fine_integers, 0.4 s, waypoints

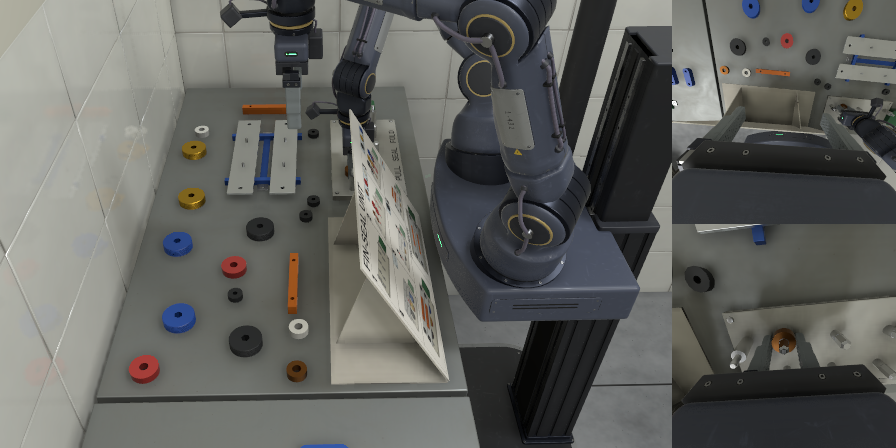R 330 -226 890, 0 -1 -100, -1 -100 1, 33. L 441 61 1230, 0 0 -100, 0 -100 0, 110. Base. Camera 405 976 1759, -2 -76 -65, -100 3 0
33021,-22606,88970,31364,-146,-33,3334,44142,6146,122989,-31404,0,32,11000,0,0,0

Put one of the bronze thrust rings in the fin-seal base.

33023,-22535,89004,31359,-141,-31,4334,44117,6147,123008,-31398,0,8,11000,-4,-7,-2
